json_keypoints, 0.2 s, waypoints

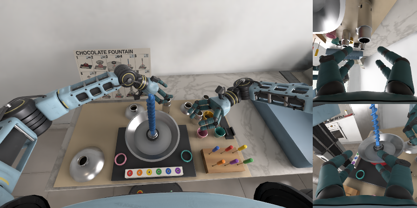R 362 -177 208, -40 86 -31, 91 32 -27, 54, tips 19 -35 131, 19 35 131, -19 35 131, -19 -35 131. L 519 -65 189, 19 -70 -69, 97 26 0, 54, tips 19 35 131, 19 -35 131, -19 -35 131, -19 35 131. Base. Head -3 54. Camera 128 -6 644, 59 -3 -81, -5 -100 0
{"right": {"points": [410.2, -280.5, 245.3, 328.8, -188.9, 217.7, 395.9, -165.3, 197.4], "thumb": [18.9, -35.0, 131.3], "index": [18.6, 35.1, 131.0], "middle": [-18.6, 35.0, 131.1], "ring": [-18.6, -35.1, 131.2]}, "left": {"points": [496.4, 19.6, 271.2, 554.6, -54.8, 188.5, 483.1, -74.2, 188.8], "thumb": [18.7, 35.4, 130.7], "index": [18.6, -34.9, 131.1], "middle": [-18.6, -34.6, 131.3], "ring": [-18.6, 35.0, 131.0]}, "base": [0.0, 0.0, 0.000], "head": [-0.047, 0.941]}

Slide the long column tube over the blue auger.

{"right": {"points": [450.5, -257.2, 266.7, 346.3, -212.3, 212.9, 401.7, -166.8, 194.5], "index": [18.6, 35.3, 131.2], "middle": [-18.6, 35.2, 131.1], "ring": [-18.6, -35.2, 131.2]}, "left": {"points": [497.6, 9.9, 269.0, 556.1, -66.0, 188.0, 484.8, -85.0, 187.9], "thumb": [18.8, 35.5, 130.7], "index": [18.6, -34.7, 131.3], "middle": [-18.6, -34.9, 131.4], "ring": [-18.6, 35.3, 131.0]}, "base": [0.0, 0.1, 0.000], "head": [-0.049, 0.941]}
